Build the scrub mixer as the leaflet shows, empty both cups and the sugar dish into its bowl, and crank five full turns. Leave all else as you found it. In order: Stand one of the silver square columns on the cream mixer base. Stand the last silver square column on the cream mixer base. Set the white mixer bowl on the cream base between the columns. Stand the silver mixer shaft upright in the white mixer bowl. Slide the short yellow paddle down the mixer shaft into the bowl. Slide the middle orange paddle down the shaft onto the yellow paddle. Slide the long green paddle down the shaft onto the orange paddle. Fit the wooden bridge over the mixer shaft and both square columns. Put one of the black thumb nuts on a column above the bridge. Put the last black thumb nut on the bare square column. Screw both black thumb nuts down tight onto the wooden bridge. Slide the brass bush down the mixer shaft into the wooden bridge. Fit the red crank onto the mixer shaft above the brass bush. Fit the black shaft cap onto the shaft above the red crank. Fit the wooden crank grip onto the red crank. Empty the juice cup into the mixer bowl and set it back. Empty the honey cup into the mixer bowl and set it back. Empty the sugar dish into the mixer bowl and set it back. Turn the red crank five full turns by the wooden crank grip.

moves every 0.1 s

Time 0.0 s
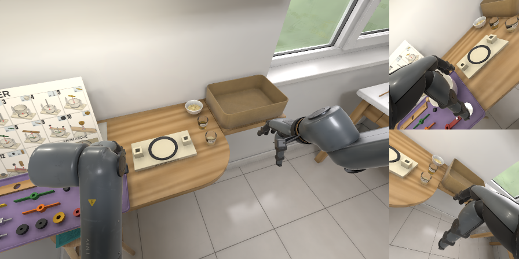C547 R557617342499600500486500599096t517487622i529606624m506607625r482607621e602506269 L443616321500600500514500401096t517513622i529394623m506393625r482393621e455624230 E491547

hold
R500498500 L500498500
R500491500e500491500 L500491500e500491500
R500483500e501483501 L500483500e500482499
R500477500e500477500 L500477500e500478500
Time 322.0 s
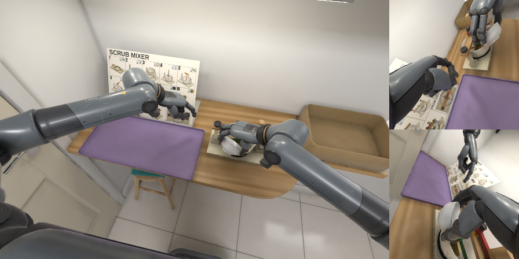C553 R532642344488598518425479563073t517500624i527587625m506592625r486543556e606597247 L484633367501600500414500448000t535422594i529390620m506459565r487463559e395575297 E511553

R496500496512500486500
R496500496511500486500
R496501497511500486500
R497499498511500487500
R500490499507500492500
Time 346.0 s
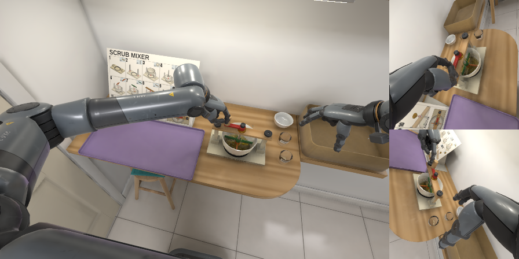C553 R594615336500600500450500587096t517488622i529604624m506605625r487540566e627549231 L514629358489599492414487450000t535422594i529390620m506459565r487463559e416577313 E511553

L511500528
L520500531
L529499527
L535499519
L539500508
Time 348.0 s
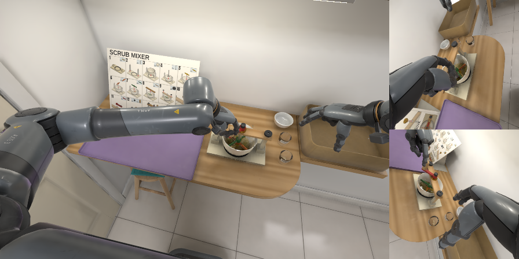C553 R594615336500600500450500587096t517488622i529604624m506605625r487540566e627549231 L518629346489599492414487450000t535422594i530390620m506459565r487463559e416579312 E511553

L484500537
L494501539
L505500539
L515499537
L526499530
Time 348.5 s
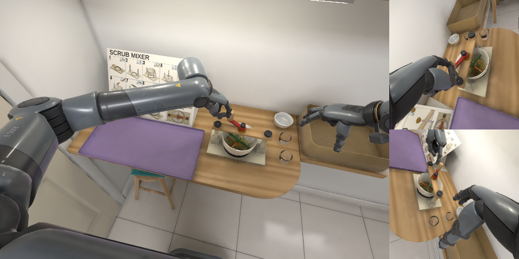C553 R594615336500600500450500587096t517488622i529604624m506605625r487540566e627549230 L517629366489599492414486450000t535422594i529390620m506459565r487463559e422576316 E511553

L533500523
L537500513
L540499502
L538499490
L534500481e521500502
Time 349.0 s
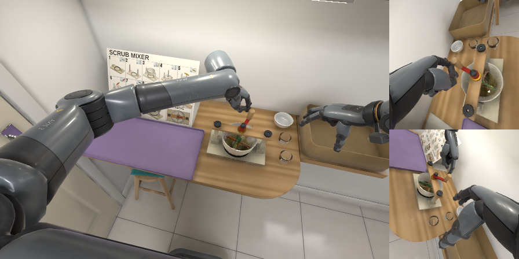C553 R594615336500600500450500587096t517488622i529604624m506605625r487540566e626549230 L537629371489599491415486450000t535422594i529390620m506459565r487463559e442576320 E511553

L527500472
L519499465
L508499461
L498500459
L486500462
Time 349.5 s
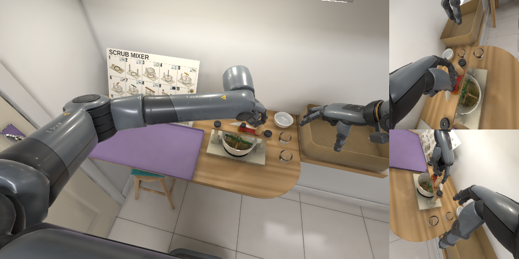C553 R594615336500600500450500587096t517488622i529604624m506605625r487540566e626549230 L545629352489599492415487450000t535422594i530390620m506459565r487463559e442579319 E511553

L477500468
L469500476
L463500484
L460500495
L461501506e465491491
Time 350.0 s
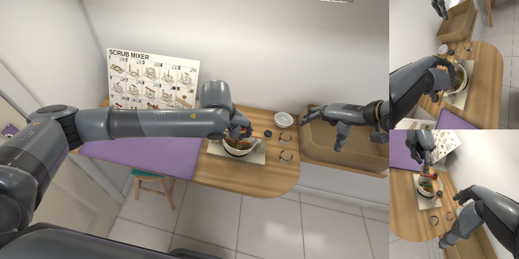C553 R594615336500600500450500587096t517488622i529604624m506605625r487540566e627549230 L528629341489599493415487450000t535422594i530390620m506459565r487463559e423581314 E511553

L465501517
L470500527
L479500534
L489500538
L500500540
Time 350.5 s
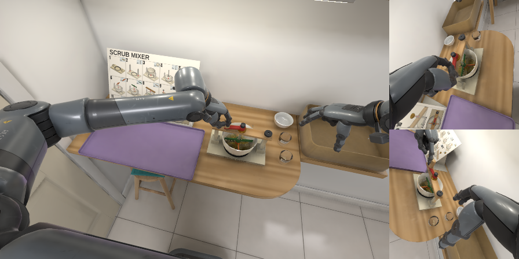C553 R594615336500600500450500587096t517488622i529604624m506605625r487540566e627549230 L514629354489599492414487450000t535422594i530390620m506459565r487463559e415576313 E511553

L510500539
L521499534
L530499527
L536500517
L539500507
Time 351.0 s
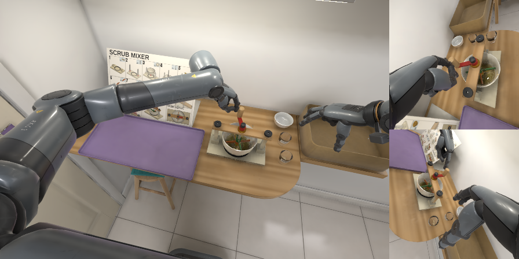C553 R594615336500600500450500587096t517488622i529604624m506605625r487540566e627549230 L526629372489599491415486450000t535422594i529390620m506459565r487463559e433575319 E511553

L539500495e531498505
L537499485
L531499475
L523500468
L512500462
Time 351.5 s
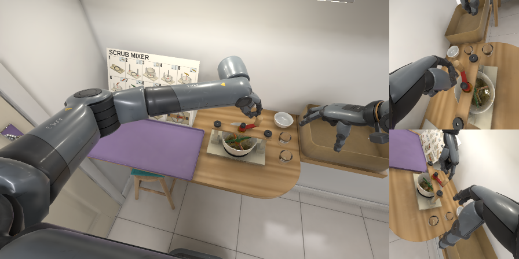C553 R594615336500600500450500587096t517488622i529604624m506605625r487540566e626549230 L544629363489599492415486450000t535422594i529390620m506459565r487463559e445576320 E511553

L503500461
L495500468
L491500478
L493500489
L497500497
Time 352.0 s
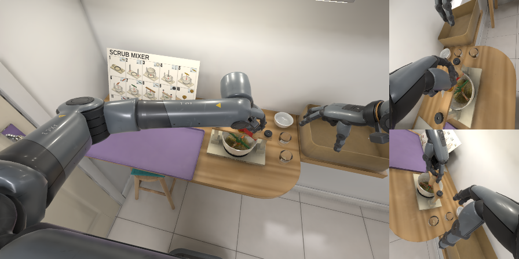C553 R594615336500600500450500587096t517488622i529604624m506605625r487540566e627549231 L543629349489599492415487450000t535422594i530390620m506459565r487463559e439579319 E511553

hold
hold
hold
L501498503
L503493507
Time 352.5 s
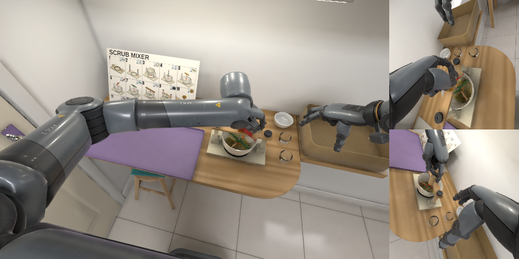C553 R594615336500600500450500587096t517488622i529604624m506605625r487540566e627549230 L543629349489599492415486450000t535422594i530390620m506459565r487463559e439579319 E511553

L502478507
L497465505e496483507
L482469506501500499500e480486503
L465480507502500497500e465492497
L455492509502500497500
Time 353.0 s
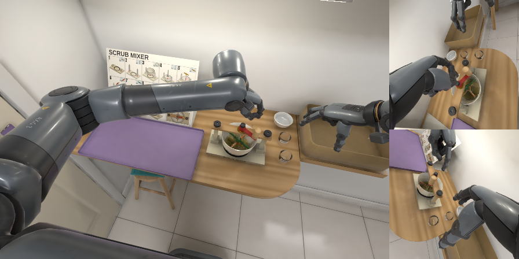C553 R594615336500600500450500587096t517488622i529604624m506605625r487540566e626549230 L536616353491599494414489450000t535422594i530390620m506459565r487463559e431573320 E511553

L452497510501500497500
L452500510501500497500
L453501510501500497500
L454500509502500498500
L453500509502500498500
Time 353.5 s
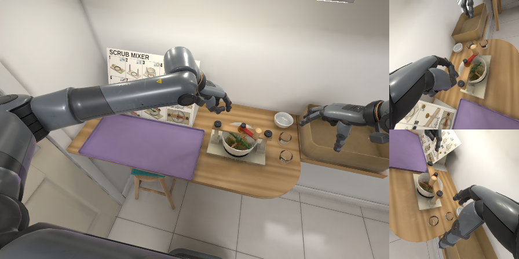C553 R594615336500600500450500587096t517488622i529604624m506605625r487540566e626549230 L510615358497600498414496449000t535422594i530390620m506459565r487463559e408571311 E511553

L452500510501500497500
L454500510501500497500
L463500508501500498500
L474500505501500499500
L487500503
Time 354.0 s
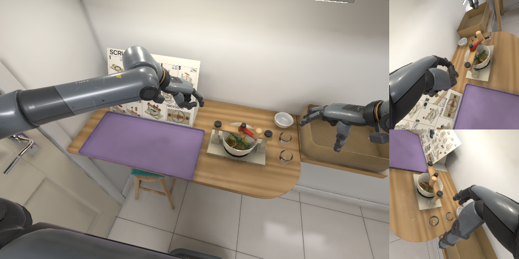C553 R594615336500600500450500587096t517488622i529604624m506605625r487540566e627549230 L489615363502600501414502449000t535422594i530390620m506459565r487463559e394565300 E511553

Le497494499
hold
hold
hold
hold
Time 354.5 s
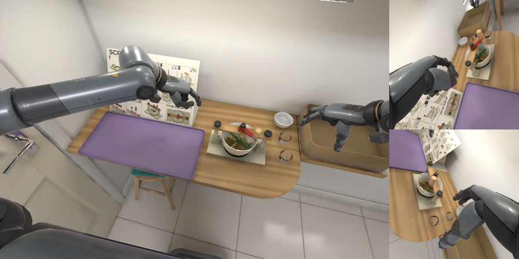C553 R594615336500600500450500587096t517488622i529604624m506605625r487540566e627549230 L488615363501600501414501449000t535422594i530390620m506459565r487463559e393564300 E511553

hold
hold
hold
hold
hold
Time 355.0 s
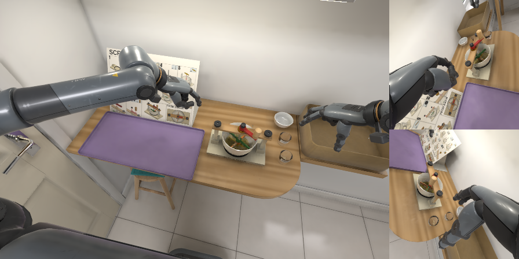C553 R594615336500600500450500587096t517488622i529604624m506605625r487540566e627549230 L488615363501600501414501449000t535422594i530390620m506459565r487463559e393564300 E511553

hold
hold
hold
hold
hold
